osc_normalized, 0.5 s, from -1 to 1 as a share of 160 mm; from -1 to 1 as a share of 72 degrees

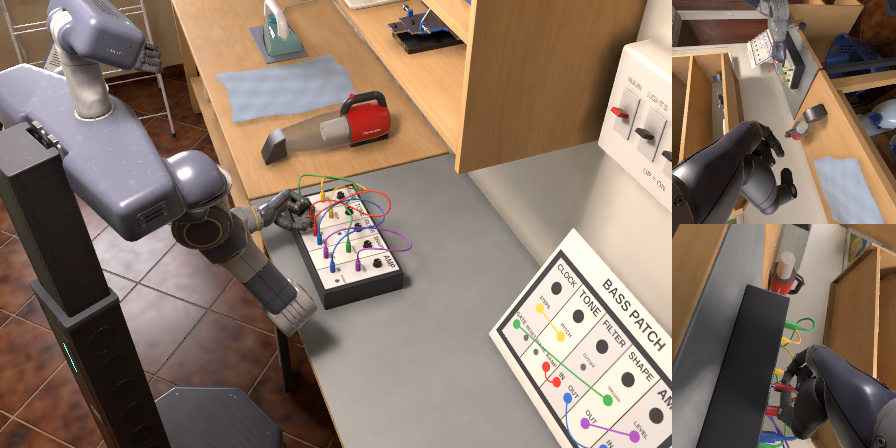R 437 -89 933, 56 -77 -29, 82 50 27, 0, tips 13 35 106, 19 55 108, 6 45 63, -10 44 55, -23 42 51. L 425 518 1111, 82 0 -57, 0 100 -1, 8, tips 18 -30 107, 18 -64 108, 7 -43 74, -10 -40 66, -21 -39 60. Base. Camera -356 -1067 2053, 49 56 -67, 73 -68 -3

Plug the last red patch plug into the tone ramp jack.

[-0.002, 0.002, -0.043, 0.000, 0.000, 0.000, 1.00, 0.008, 0.047, -0.031, 0.014, -0.050, -0.046, 0.000, 0.000, 0.000, 0.000, -0.007, 0.007, 0.000, 0.000, 0.000, 0.000, 0.000, 0.000, 0.000, 0.000, 0.000, 0.83, 0.000, 0.000, 0.000, 0.000, 0.000, 0.000, 0.000, 0.000, 0.000, 0.000, 0.000, 0.000, 0.000, 0.000, 0.000, 0.000, 0.000, 0.000]
